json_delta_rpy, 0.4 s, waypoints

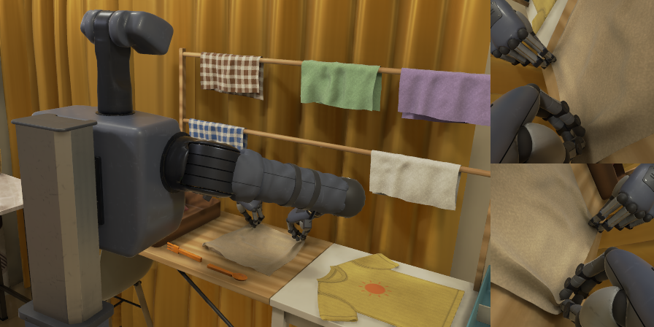R 657 -219 22, 42 -4 -91, 11 99 0, 0, tips 16 45 122, 23 57 125, 6 53 123, -10 43 56, -22 42 51. L 679 -32 22, 42 -5 -91, 12 99 0, 0, tips 17 -43 123, 23 -56 125, 6 -53 124, -10 -43 56, -22 -41 51. Base. Camera -715 -689 680, 86 43 -28, 46 -89 4

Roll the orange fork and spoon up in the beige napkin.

{"right": {"position": {"x": 1.8, "y": -0.5, "z": -2.2}, "thumb": {"thumb_x": 0.9, "thumb_y": 9.8, "thumb_z": -4.0}, "index": {"index_x": -1.3, "index_y": -5.9, "index_z": -2.6}, "middle": {"middle_x": -0.2, "middle_y": -3.8, "middle_z": -1.8}, "ring": {"ring_x": -0.1, "ring_y": 0.2, "ring_z": -0.1}, "little": {"little_x": 0.4, "little_y": -0.2, "little_z": 0.4}}, "left": {"position": {"x": 2.0, "y": 0.5, "z": -2.1}, "rotation": {"roll": 0.1, "pitch": -0.1, "yaw": 0.0}, "thumb": {"thumb_x": 0.1, "thumb_y": -11.6, "thumb_z": -4.7}, "index": {"index_x": -1.6, "index_y": 7.7, "index_z": -2.9}, "middle": {"middle_x": -0.4, "middle_y": 5.6, "middle_z": -2.9}, "ring": {"ring_x": -0.5, "ring_y": 0.5, "ring_z": -0.2}, "little": {"little_x": 0.8, "little_y": 0.8, "little_z": 0.6}}}
